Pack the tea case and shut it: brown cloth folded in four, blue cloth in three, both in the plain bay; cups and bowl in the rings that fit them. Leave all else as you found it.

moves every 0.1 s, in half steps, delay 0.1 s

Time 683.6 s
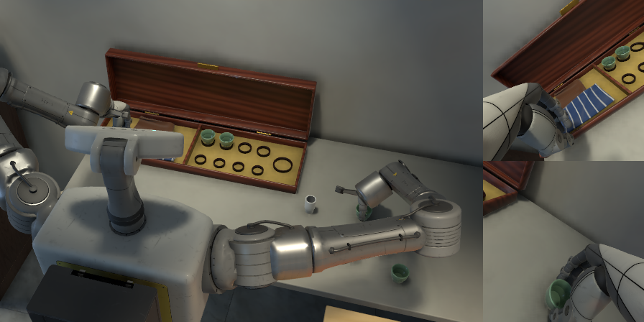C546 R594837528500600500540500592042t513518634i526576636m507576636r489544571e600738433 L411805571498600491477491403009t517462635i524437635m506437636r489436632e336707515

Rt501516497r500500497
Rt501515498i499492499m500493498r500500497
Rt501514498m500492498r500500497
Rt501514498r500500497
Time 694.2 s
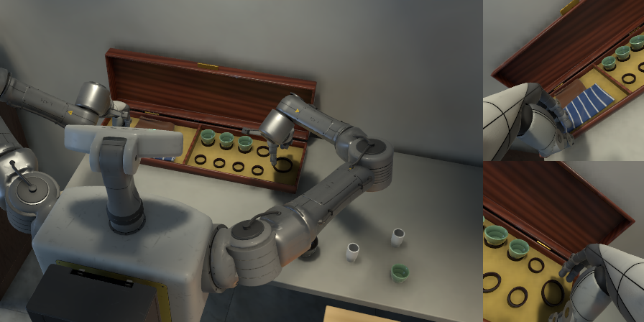C546 R531820566500600501533499594061t512512634i526589636m507589635r489543571e578740476 L411806571498600491477491403009t517462635i524437635m506437636r489436632e336707515

R552498437498504499500
R552498437498504499500
R554498436498504501500
R554498434498506501500
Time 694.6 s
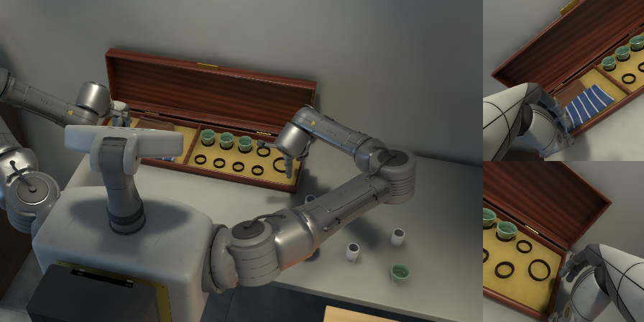C546 R541820554500600501536499593061t512512634i526589636m507589635r489543571e585738467 L411806571498600491477491403009t517462635i524437635m506437636r489436632e336707515

R553498432500506500500
R555498432500504500500
R555500432498504501500
R556498434498504501500
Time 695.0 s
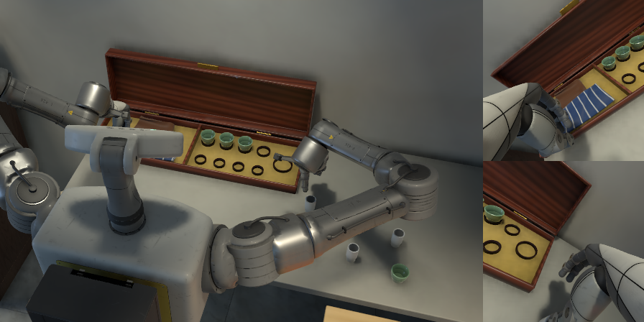C546 R554820538500600501539499592061t512512634i526589636m507589635r489543571e595733449 L411805571498600491477491403009t517462635i524437635m506437636r489436632e336707515

R556498434500504500500
R556498434500504500500
R553498432500506500500
R553498432
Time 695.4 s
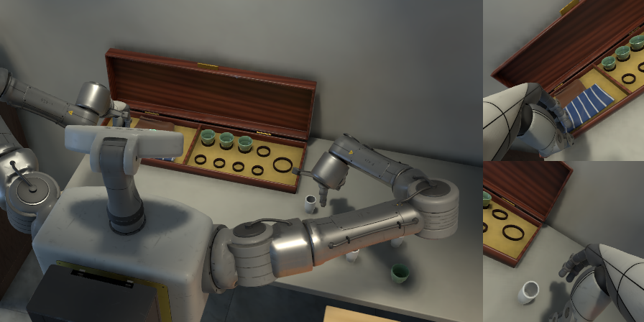C546 R565820526500600501542499591061t512512634i526589636m507589635r489543571e598730437 L411805571498600491477491403009t517462635i524437635m506437636r489436632e336707515

R554500434498504501500
R554498434498506501500
R554498434
R552498435500504500500
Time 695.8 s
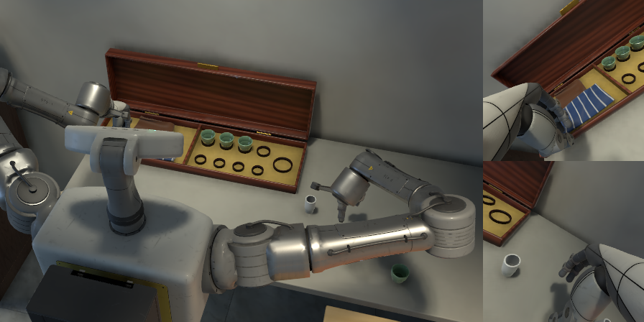C546 R577820512500600500545500589061t512512634i526589636m507589635r489543571e601725422 L411805571498600491477491403009t517462635i524437635m506437636r489436632e336707515

R552498437500504500500
R552498437499504498500
R550500437499506498500
R549498438500506500500
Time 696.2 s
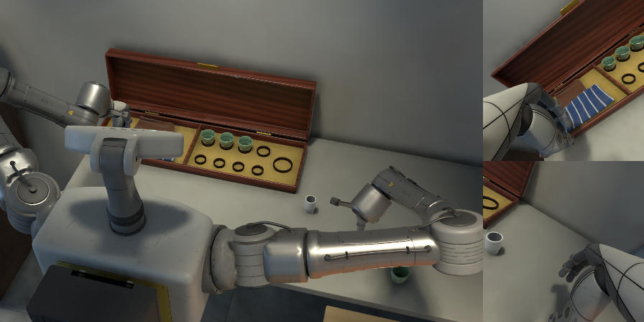C546 R590820497500600500548499588061t512512634i526589636m507589635r489543571e600718406 L411805571498600491477491403009t517462635i524437635m506437636r489436632e336707515

R549498440
R548498442500504500500
R546500443500506500500
R544504443500506500500
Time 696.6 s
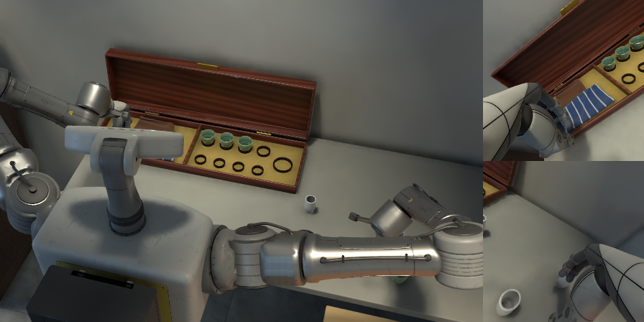C546 R599820486500600501551499586061t512512634i526589636m507589635r489543571e598713398 L411805571498600491477491403009t517462635i524437635m506437636r489436632e336707515

R540514451500506500500
R532526459
R522528469500504500500
R516522477
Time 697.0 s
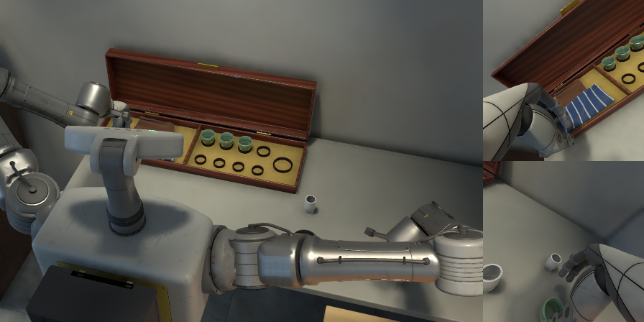C546 R608823476500600501554500584061t512512634i526589636m507589635r489543571e596711393 L411805571498600491477491403009t517462635i524437635m506437636r489436632e336707516

R509510487
hold
hold
hold
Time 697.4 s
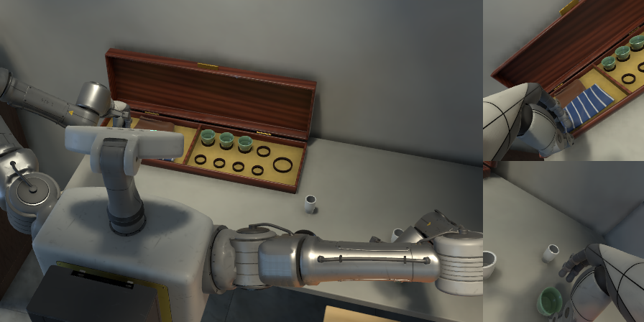C546 R610827473500600501555500584061t512512634i526589636m507589635r489543571e596711393 L411805571498600491477491403009t517462635i524437635m506437636r489436632e337707516

R498498499
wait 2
R494500500
hold
R496498499
hold
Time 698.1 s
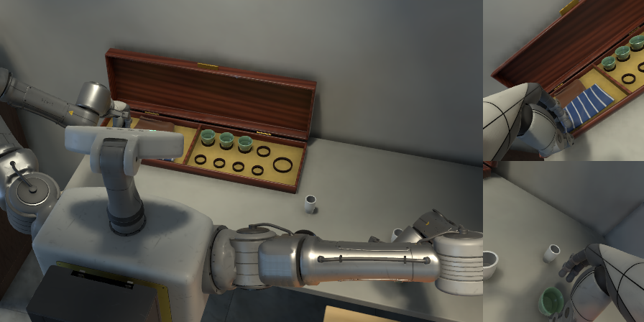C546 R610827473500600501555500584061t512512634i526589636m507589635r489543571e596712394 L411805571498600491477491403009t517462635i524437635m506437636r489436632e336707516

hold
R501506498
R503514497
R503524497
R501530498
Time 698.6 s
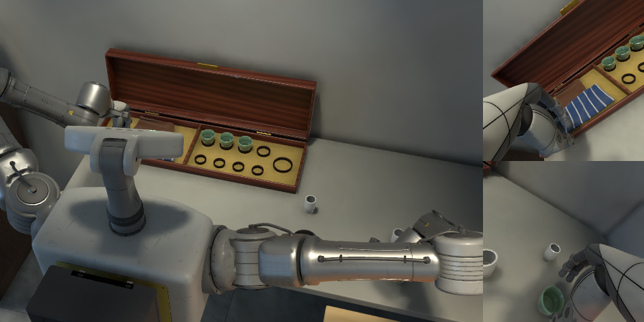C546 R610829473500600501555500584061t512512634i526589636m507589635r489543571e597713394 L411805571498600491477491403009t517462635i524437635m506437636r489436632e336707516

R498530499
R497526497
R498520499
R498514499
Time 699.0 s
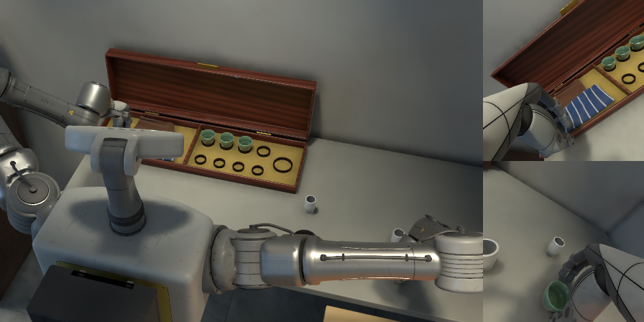C546 R611836473500600501555500584061t512512634i526589636m507589635r489543571e599717398 L411805571498600491477491403009t517462635i524437635m506437636r489436632e336707516

R498506499
R498502499
hold
hold
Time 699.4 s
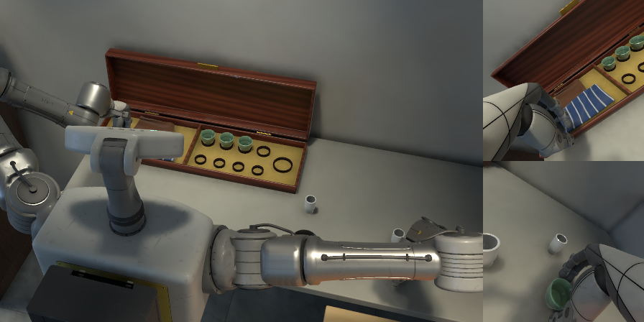C546 R611837473500600501555500584061t512512634i526589636m507589635r489543571e599718398 L411805571498600491477491403009t517462635i524437635m506437636r489436632e336707515

Rt500502500i500498500m500498500
Rt501505500i500495500m500495500
Rm500495500
Rt501505500i500495500m500495500
Rt501504500i500495500m500495500
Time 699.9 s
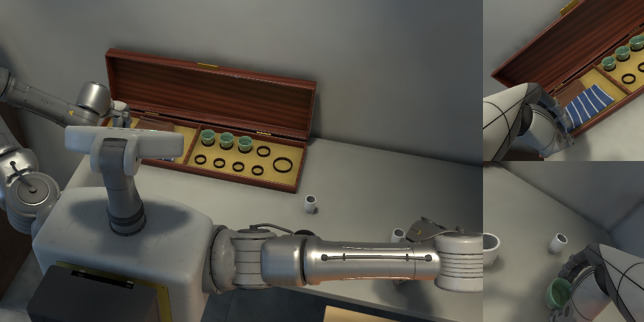C546 R611838473500600501555500584052t513516634i526585636m507585635r489543571e599718399 L411805571498600491477491403009t517462635i524437635m506437636r489436632e336707515

Rt501504500i500495500m500495500
Rt501504500i500494500m500495500
Rt501504500i500494500m500495500
Rt500499500i500498500m500495500
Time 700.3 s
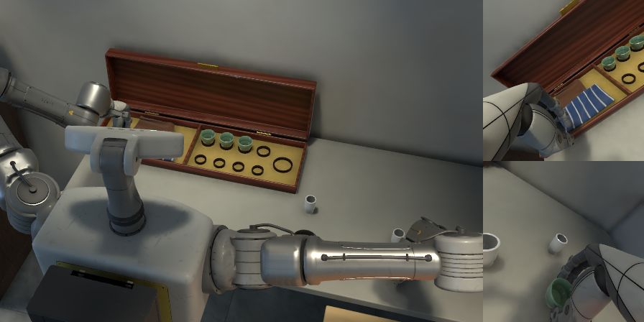C546 R611837473500600501555500584042t514520634i526578636m507579636r489543571e599718399 L411805571498600491477491403009t517462635i524437635m506437636r489436632e336707516

Rt500503500i499498500m500499500
Rt501509499i499496499m500498499r500500498
Rt501516497i499494498m500496498r500500497
Rt501516497i499493498m500494498r500500497
Rt501516497i499491498m500492498r500500497
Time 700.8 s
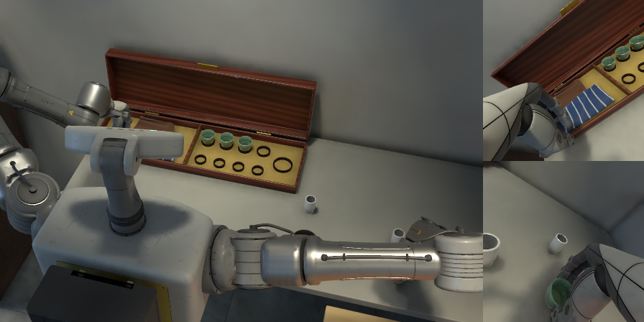C546 R611838473500600501555500584040t514522634i526578635m507578635r489543569e599718399 L411805571498600491477491403009t517462635i524437635m506437636r489436632e336707516

Rt501515498r500500497
Rt501515498r500500497
Rt501515497r500501497
Rt501516497i499492499r500501497
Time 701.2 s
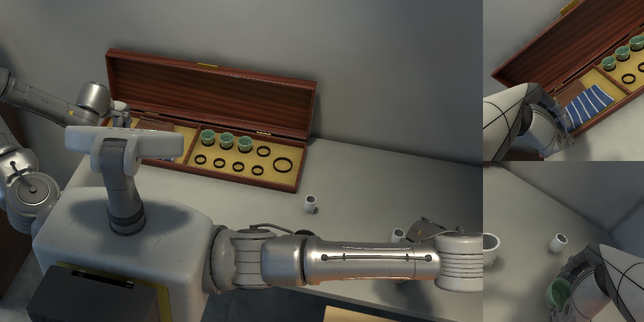C546 R611838473500600501555500584040t514521634i526577635m507577635r489544565e599718399 L411805571498600491477491403009t517462635i524437635m506437636r489436632e336707516

Rt501516497r500501497
Rt501515497r500501497
Rt501515497
R498494499t501515497r500501498
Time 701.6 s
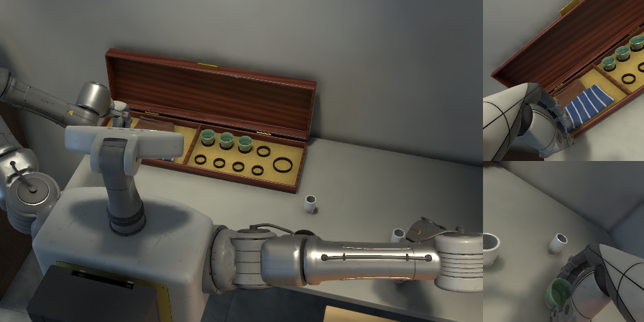C546 R611838473500600501555500584040t514521634i526577636m507577635r489545562e599718399 L411805571498600491477491403009t517462635i524437635m506437636r489436632e336707516

R498482499t501515497r500501499
R496466501t501515497
R495452504t501515497
R490444507t501515497
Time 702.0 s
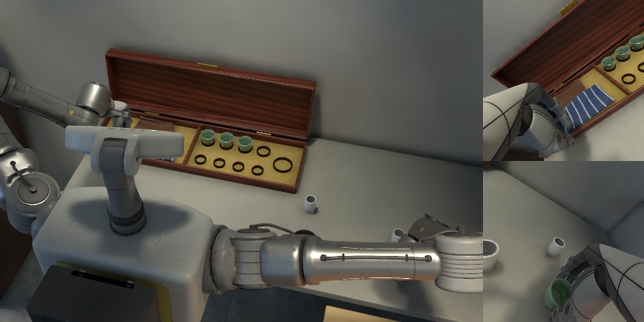C546 R610832473500600501555500584040t514521634i526577636m507577635r489546560e598714396 L411805571498600491477491403009t517462635i524437635m506437636r489436632e336707516

R482436518500498500500t501515497
R474436531500494500500t501515497
R469448538500494500500t501515497
R465466544500494500500t501515497
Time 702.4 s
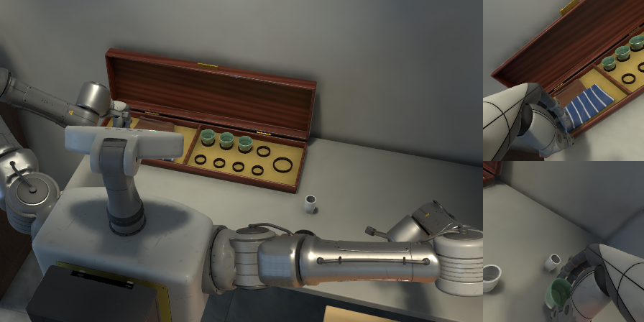C546 R607820478500600500553499585040t514521634i526577636m507577635r489546560e596711393 L411805571498600491477491403009t517462635i524437635m506437636r489436632e336707516

R462484542t501515497
R463494544500496500500t501515497
R463498544500494500500t501515497
R462498547t500515497
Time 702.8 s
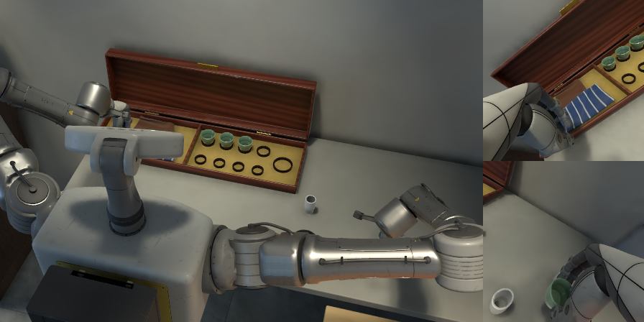C546 R598817489500600500549500587040t514521634i526577636m507577635r489546560e598714399 L411805571498600491477491403009t517462635i524437635m506437636r489436632e337707516

R460498549500496500500t500515497e510518549
R459496552500496500500t500515497
R457496554502494499500t500515497m499493498
R457498552t500515497
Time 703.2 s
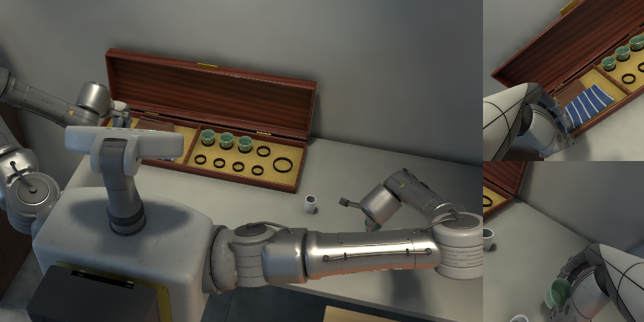C546 R591817499500600500547500588040t514521634i526577636m507577635r489546560e599716406 L411805571498600491477491403009t517462635i524437635m506437636r489436632e336707515

R457498552500496500500t500515497
R456498555500496500500t500515497
R454496557500496500500t500515497
R454496557502496499500t500515497
